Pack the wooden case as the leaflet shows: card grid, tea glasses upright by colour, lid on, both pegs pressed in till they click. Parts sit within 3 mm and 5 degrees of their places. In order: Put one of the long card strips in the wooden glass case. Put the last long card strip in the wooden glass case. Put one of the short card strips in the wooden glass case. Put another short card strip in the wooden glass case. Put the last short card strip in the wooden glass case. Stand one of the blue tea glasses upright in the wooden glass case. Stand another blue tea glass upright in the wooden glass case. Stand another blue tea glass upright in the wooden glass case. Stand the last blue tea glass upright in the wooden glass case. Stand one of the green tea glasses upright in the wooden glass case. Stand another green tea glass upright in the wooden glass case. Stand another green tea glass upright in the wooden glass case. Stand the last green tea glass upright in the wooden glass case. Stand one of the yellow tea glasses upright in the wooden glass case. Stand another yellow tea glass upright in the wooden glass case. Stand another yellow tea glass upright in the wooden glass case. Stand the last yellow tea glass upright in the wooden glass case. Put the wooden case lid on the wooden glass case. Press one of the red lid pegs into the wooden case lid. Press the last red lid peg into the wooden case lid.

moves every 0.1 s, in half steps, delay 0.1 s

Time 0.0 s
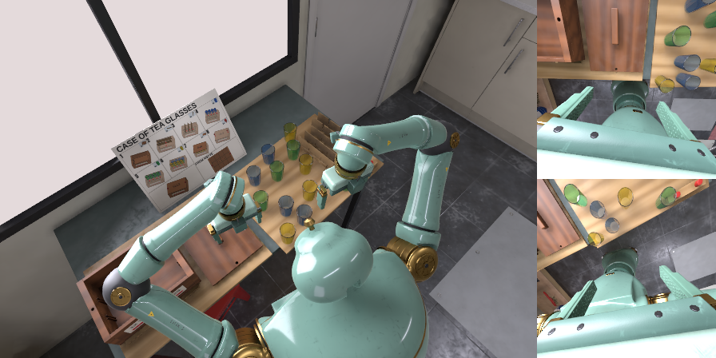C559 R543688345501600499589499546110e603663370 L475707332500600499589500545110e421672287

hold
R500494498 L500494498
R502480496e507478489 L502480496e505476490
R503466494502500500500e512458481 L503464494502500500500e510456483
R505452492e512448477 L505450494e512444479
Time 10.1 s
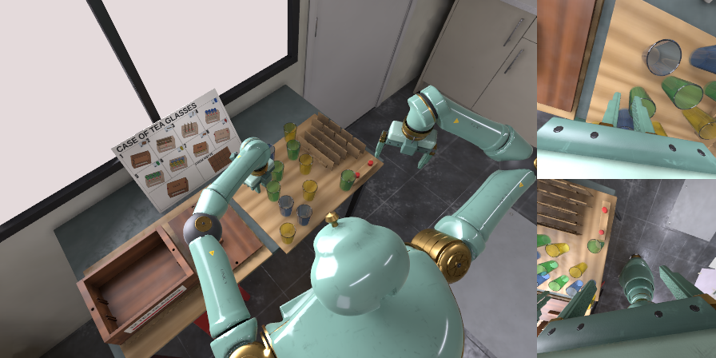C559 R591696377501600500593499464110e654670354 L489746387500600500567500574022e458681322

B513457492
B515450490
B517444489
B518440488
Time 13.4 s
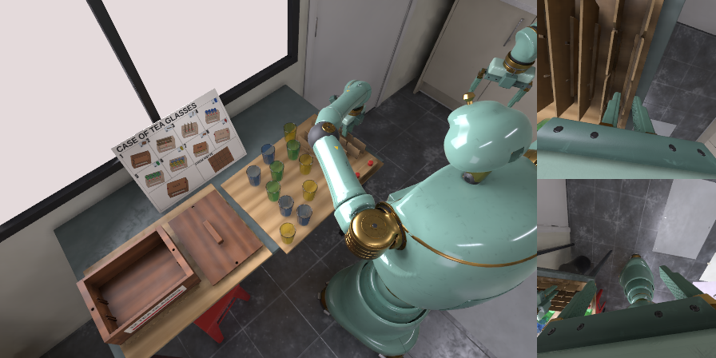C559 R675697431500600500589500453110e734670400 L575758453499600499576501566022e537687393

L498514500
hold
hold
hold
L500500498500500500478
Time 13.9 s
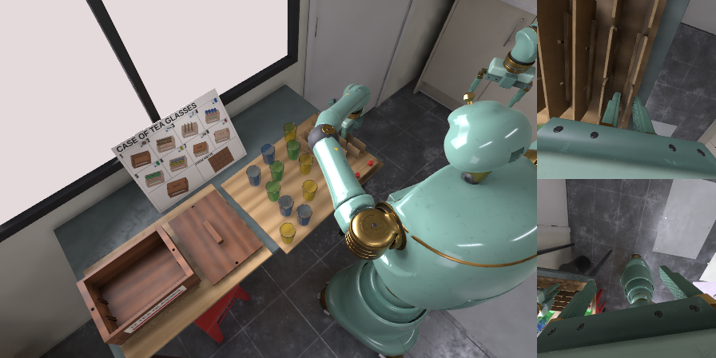C559 R675696431500600500589500454110e734670400 L575761453499600499576501565022e538690393

hold
hold
L500498500
L500490500
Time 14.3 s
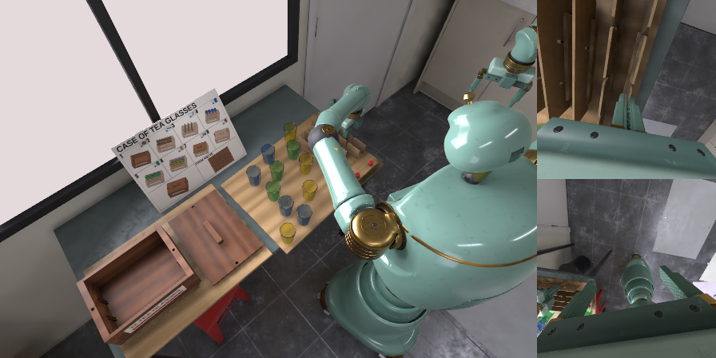C559 R675697431500600500589500453110e734670400 L575761453499600499576501565002e538690393

L500474498
L500454498
L500434498
L496418496
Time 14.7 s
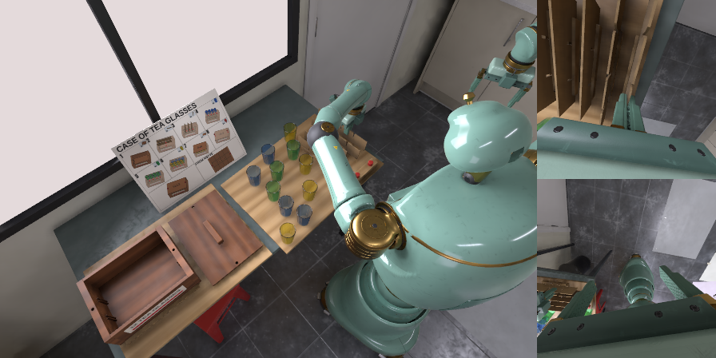C559 R675697431500600500589500453110e734670400 L575756453499600499576501565002e537686393

L491406491
L474408479
L450422462500498500500
L429446450500494500500
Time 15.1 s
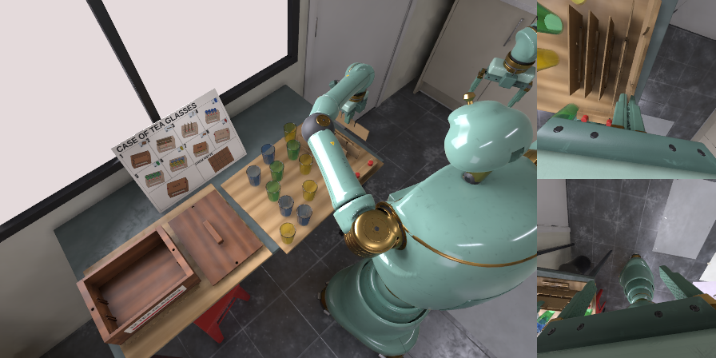C559 R676697431500600500589500453110e734670400 L571735450499600500575501566002e532675391

L418470443498490500500e418464453
L414486439496484500500
L414496439498480500500
L412500438498476500500
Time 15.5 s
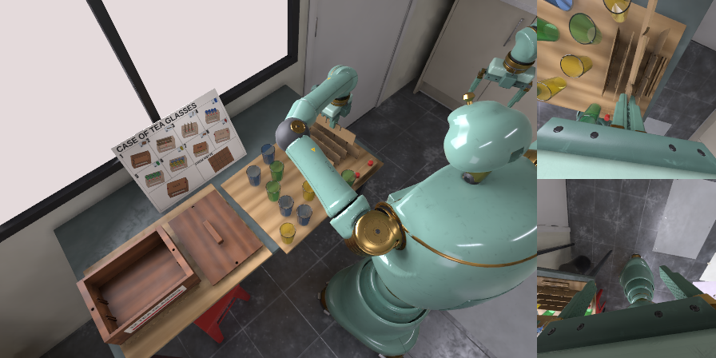C559 R675697431500600500589500453110e734670400 L553729437499600500569500573002e514667380

L410502436498474500500
L412502438498474500500
L412500438498474500500
L412500438498474500500
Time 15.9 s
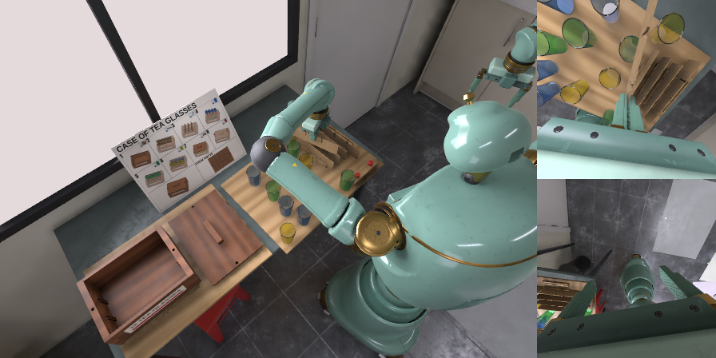C559 R675696431500600500589500454110e734670400 L537729426500600500556500583002e498665365

L412502438498474500500
L412502438498474500500
L412502438500474502500
L410500438500474502500
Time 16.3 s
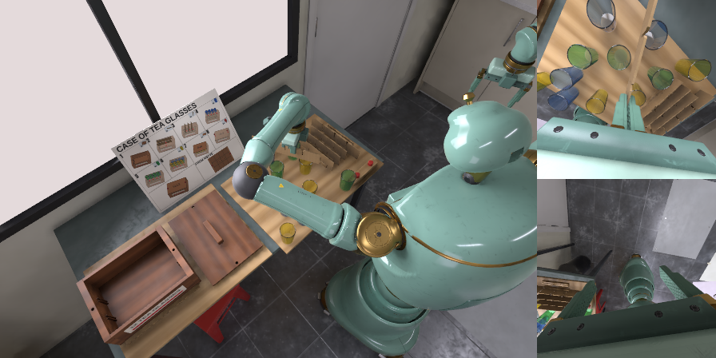C559 R675696431500600500589500453110e734670400 L515729411500600500536500593002e486667347

L410502438498474500500
L412502438498474500500
L412502436498474500500
L412500438500474500500
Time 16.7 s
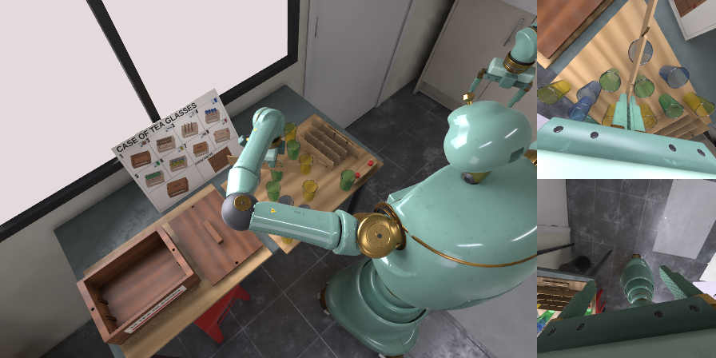C559 R675696431500600500589500453110e734670400 L496729398500600500518500598002e480671329

L410502438500474502500
L410502438498474502500
L410502438498474500500
L410502438500474500500
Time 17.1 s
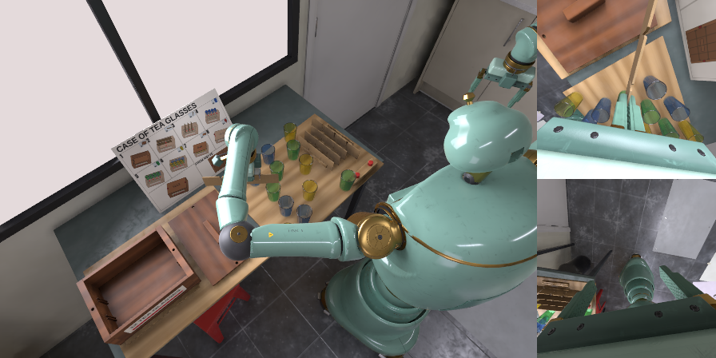C559 R675696431500600500589500453110e734670400 L477729384501600500498500600002e479677313

L410502436500474502500
L412500436498474502500
L412500438498474502500
L410502438500474500500
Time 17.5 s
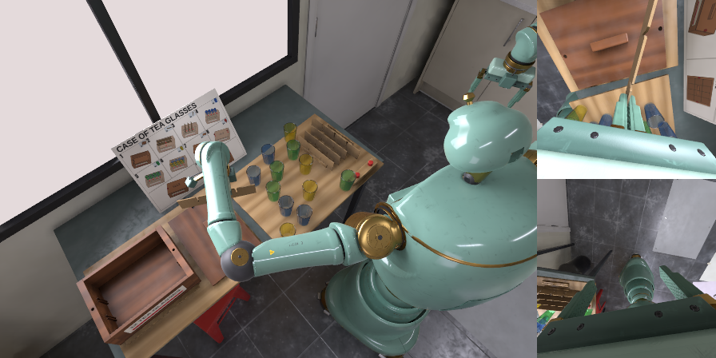C559 R675696431500600500589500453110e734670400 L458729371501600500479500598002e479682303

L410502438500474500500
L410502438498476502500
L410502438498478502500
L412504438500484502500
